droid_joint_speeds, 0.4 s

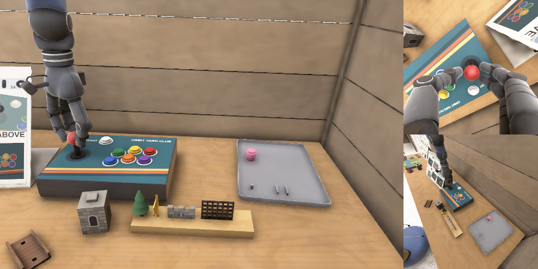R joints 119 13 133 118 35 6 139, 500 -637 118, 0 1 -100, 99 15 0, 35, tips 0 -29 176, 15 28 178, -15 28 178. Torso joints 795. Base. Camera -149 -472 443, 65 -60 -47, -67 -74 3

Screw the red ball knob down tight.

[-0.16, -0.14, -0.16, -0.01, 0.27, -0.05, -1.80, 0.77, 0.000, -0.002, 0.000, 0.000, 0.000, 0.000, 0.000, 0.000, 0.000, 0.001, 0.000, 0.000, 0.000]
